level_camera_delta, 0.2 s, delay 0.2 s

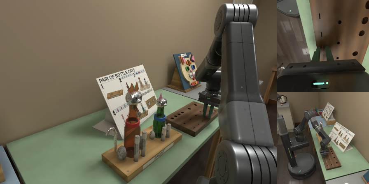R 402 436 842, 0 100 0, -73 0 69, 18. Base. Camera 483, 2 35 94, 100 -5 0

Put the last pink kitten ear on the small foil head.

R500500500500500500482 B500500500
